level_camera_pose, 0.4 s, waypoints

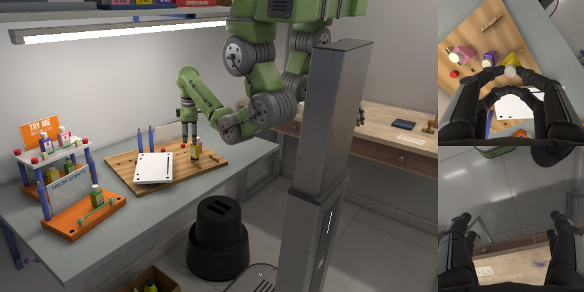R 644 551 1479, 0 100 0, -60 0 80, 126, tips 18 -74 147, 18 74 147, -18 74 147, -18 -74 147. L -105 543 1167, 2 100 -1, 5 -2 -100, 13, tips 18 13 146, 18 -16 146, -18 -6 143, -18 5 143. Base. Camera 677, 1 44 90, 100 -2 0
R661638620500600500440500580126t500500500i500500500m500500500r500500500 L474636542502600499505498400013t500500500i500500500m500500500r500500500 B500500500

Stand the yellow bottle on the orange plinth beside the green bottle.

L439629528506600497550494414000t500485494i500523490m500511495r500488494
